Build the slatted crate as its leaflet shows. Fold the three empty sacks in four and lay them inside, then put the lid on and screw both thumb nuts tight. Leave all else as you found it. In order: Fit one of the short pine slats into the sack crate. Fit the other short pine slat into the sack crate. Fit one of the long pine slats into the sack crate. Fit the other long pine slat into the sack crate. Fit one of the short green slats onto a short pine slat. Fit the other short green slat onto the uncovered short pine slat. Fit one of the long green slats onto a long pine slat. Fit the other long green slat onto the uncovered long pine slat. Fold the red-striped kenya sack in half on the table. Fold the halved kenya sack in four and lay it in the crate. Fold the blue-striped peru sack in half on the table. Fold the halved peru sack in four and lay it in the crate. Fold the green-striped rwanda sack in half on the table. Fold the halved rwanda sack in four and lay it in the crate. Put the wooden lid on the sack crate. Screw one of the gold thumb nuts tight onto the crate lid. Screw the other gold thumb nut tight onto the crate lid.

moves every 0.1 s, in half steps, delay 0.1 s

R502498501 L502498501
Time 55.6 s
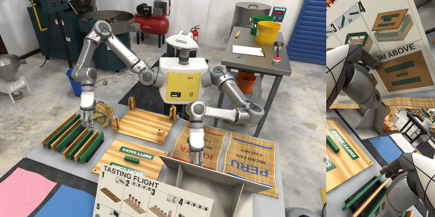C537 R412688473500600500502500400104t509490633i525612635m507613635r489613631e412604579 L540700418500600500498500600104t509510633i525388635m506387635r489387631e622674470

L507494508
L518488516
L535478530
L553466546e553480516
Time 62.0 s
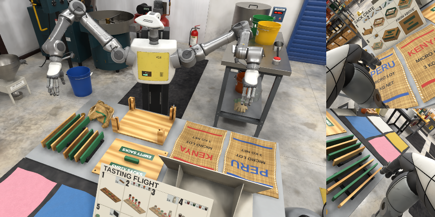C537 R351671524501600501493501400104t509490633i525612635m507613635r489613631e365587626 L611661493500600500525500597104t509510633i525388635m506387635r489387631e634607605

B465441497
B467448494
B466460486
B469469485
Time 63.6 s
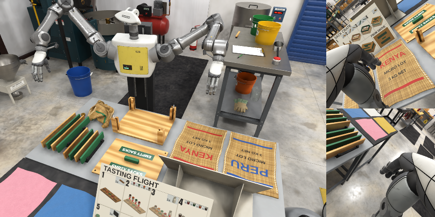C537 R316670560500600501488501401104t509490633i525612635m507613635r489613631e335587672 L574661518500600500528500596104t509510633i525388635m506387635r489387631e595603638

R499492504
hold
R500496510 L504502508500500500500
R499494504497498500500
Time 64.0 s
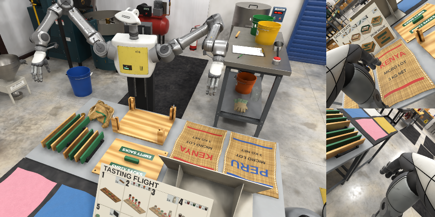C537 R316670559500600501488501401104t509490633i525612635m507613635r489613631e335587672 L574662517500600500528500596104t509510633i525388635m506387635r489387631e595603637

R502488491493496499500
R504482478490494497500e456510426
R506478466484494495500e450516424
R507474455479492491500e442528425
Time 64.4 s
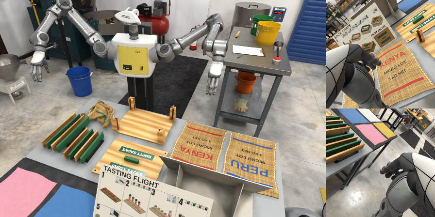C537 R317669555503600496491496400104t509490633i525612635m507613635r489613631e333589671 L574662517499600500528500596104t509510633i525388635m506387635r489387631e595603637

R504468445473492489500e435540424
R501462437469492488500e430548421
R497456429464494487500e425556417
R493454424461496488500e423566413
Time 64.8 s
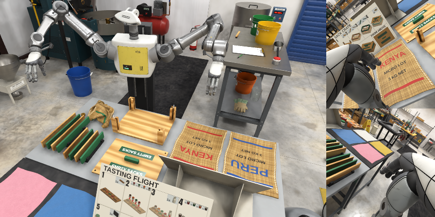C537 R318663540513597477495478403104t509490633i525612635m507613635r489613631e325596668 L574662517499600500528500596104t509510633i525388635m506387635r489387631e595603637

R490454421460500487500e423576407
R486458421461502485500e426584400
R488466420464502485500e429590392
R484504427474506485500e434596386
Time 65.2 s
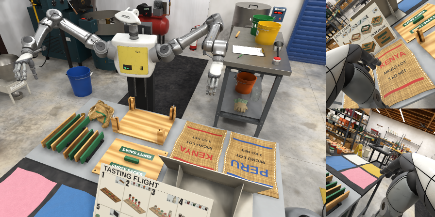C537 R316654519523586454491455411104t509490633i525612635m507613635r489613631e314607661 L574662517499600500528500596104t509510633i525388635m506387635r489387631e595603637

R484524427481510483500e441602376
R484540422486512479500e448612368
R493566421492514478500e454636363
R512574419494512478500e465654356
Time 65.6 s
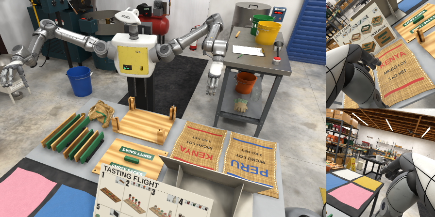C537 R311654497532576443479447418104t509490633i525612635m506613635r489613631e306620645 L574662517499600500527500596104t509510633i525388635m506387635r489387631e595603638

R542582416500504477500e482652344
R571584415510496477500e501634339
R579592424520492478500e519614335
R580590436527490478500e534594339
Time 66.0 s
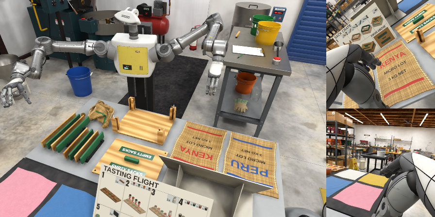C537 R318668480542572445471453416104t509490633i525612635m506613635r489613631e301642626 L574662517500600500528500596104t509510633i525388635m506387635r489387631e595602638

R584580444528480496500e549582333
R587562446523466526500e564572329
R585544452516456545500e577560329
R589534463510448553500e587550335
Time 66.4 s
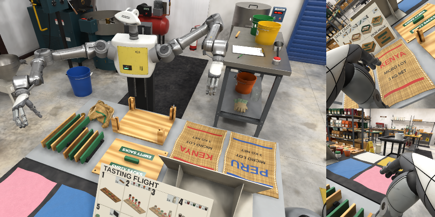C537 R338687466548583471490472404104t509490633i525612635m506613635r489613631e306654603 L574662517500600500527500596104t509510633i525388635m506387635r489387631e595603638

R600524476505440549500e596540344
R607514486504436544500e605534351
R616504497501432538500e610522358
R622498506499430534500e614510366
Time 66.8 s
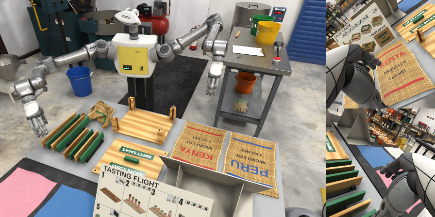C537 R353693460529595490532480407104t509490633i525612635m506613635r489613631e317659583 L574662517500600500527500596104t509510633i525388635m506387635r489387631e595602638

R623490514497428530500e617506378
R622484521496430525500e619504385
R620482525494432521500
R613478527492436517500
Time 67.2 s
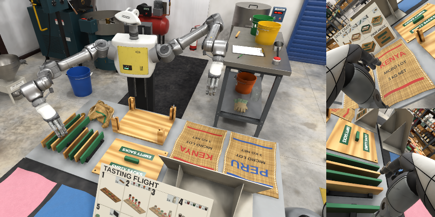C537 R370694460510599500572493431104t509490633i525612635m506613635r489613631e329659568 L574662517499600500527500596104t509510633i525388635m506387635r489387631e594602638

R604474530490442513500
R597474532491448508500
R587476532491456508500
R578476530492464507500
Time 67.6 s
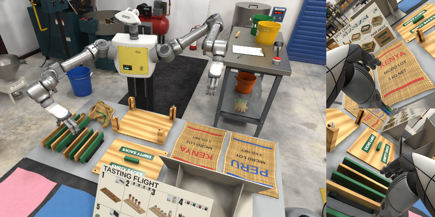C537 R381693461502600501591498458104t509490633i525612635m506613635r489613631e338657560 L574662517499600500527500596104t509510633i525388635m506387635r489387631e594602638

R565478527492472504500
R556480526
hold
hold
Rt500503501i500497501m500496500r500497500
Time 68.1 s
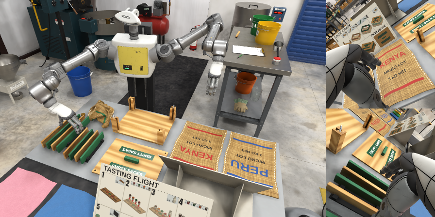C537 R385692462501600501594500467104t509490633i525612635m506613635r489613631e341657558 L574662517499600500527500596104t509510633i525388635m506387635r489387631e594602638

Rt501507501i500493501m500493500r500493500
Rt501509500i500490500m500490500r500490500
Rt502510500i500490499m500490500r500489500
Rt502509500i500491499m500489500r500489500
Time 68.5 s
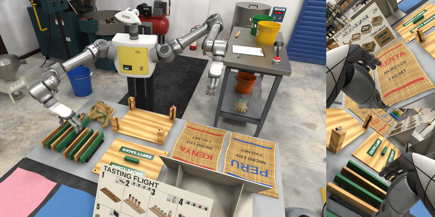C537 R385692462501600501594500467089t510498634i525603636m506604635r489604631e341657558 L574662517499600500527500596104t509510633i525388635m506387635r489387631e594602638

R552482525t502510500i500491500m500489500r500490500
Rt502510500i500490500m500489500r500490500
Rt502510500i500490500m500489500r500489500
Rt502510500i500489500m500489500r500489500
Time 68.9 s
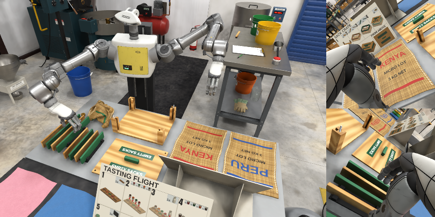C537 R385692462501600501594500467064t512510634i525591635m506590635r489591631e341657558 L574662517499600500527500596104t509510633i525388635m506387635r489387631e594602638

R549482525492482504500t502510500i500489500m500489500r500489500
Rt502509500i500489500m500489500r500489500
Rt501509500i500489500m500489500r500489500
Rt501509500i500489500m500493500r500490500
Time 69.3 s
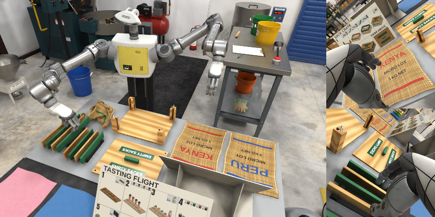C537 R385692462500600501595500468041t514521634i525578635m506578635r489579631e341657558 L574662517499600500527500596104t509510633i525388635m506387635r489387631e594602638

Rt502509500i500495500m500495500r500495500
Rt500501500m500499500r500497500
Rt500509498i499494499m500495499
Rt500499500i500499500m500498500
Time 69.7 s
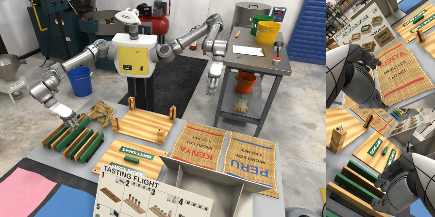C537 R385692462500600501595500468024t515530634i525570635m506570635r489569631e341657558 L574662517499600500527500596104t509510633i525388635m506387635r489387631e594602638

Rt500503500i500499500r500499500
Rt500510498i500495499m500497499
Rt500499500i501500500m501500500
Rt500499500i500501500m500499500
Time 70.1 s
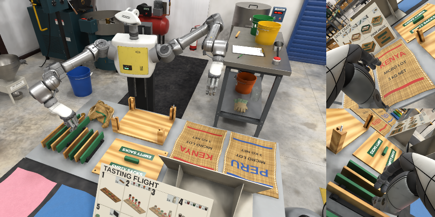C537 R385692462500600501595500468012t517537633i524564635m506566635r489568631e341657558 L574662517499600500527500596104t509510633i525388635m506387635r489387631e594602638

R552484525t499496502i500504501m500502501
R552486525t500499501
R550490524m500501500
R550490524
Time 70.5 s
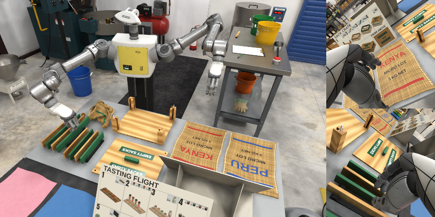C537 R386693462500600501595500468018t516533634i525568635m507568635r489568631e341657558 L574662517499600500527500596104t509510633i525388635m506387635r489387631e594602638

R550492524
R549494525
R549496525
R550496524492484501500
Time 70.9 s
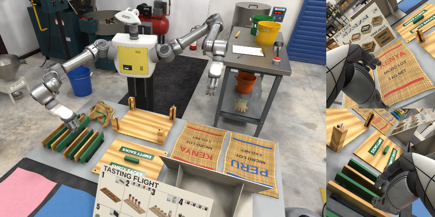C537 R386695462500600501595500468018t516533634i525568635m507568635r489568631e341658558 L574662517499600500527500596104t509510633i525388635m506387635r489387631e594602638

R550496524
R550498524
R550500524
R550500524
